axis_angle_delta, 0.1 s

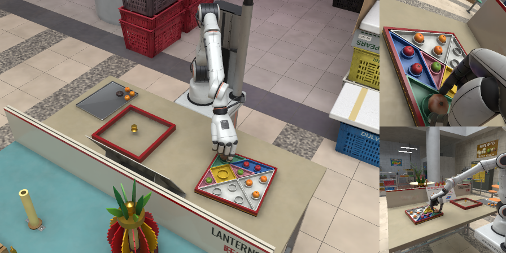R 466 391 51, 0 0 -100, 68 73 0, 25, tips 22 33 176, 21 96 178, 9 62 94, -14 59 83, -31 57 76. Base. Camera 1650 963 1348, -63 -41 -66, -56 83 2

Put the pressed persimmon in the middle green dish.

position: 0.0 0.0 -0.5; gripper: 1.0; thumb: 0.0 0.4 -0.1; index: 0.1 -0.3 0.0; middle: 0.0 -0.1 0.3; ring: 0.0 -0.1 0.3; little: 0.1 -0.1 0.3
base: 0.0 0.0 0.0
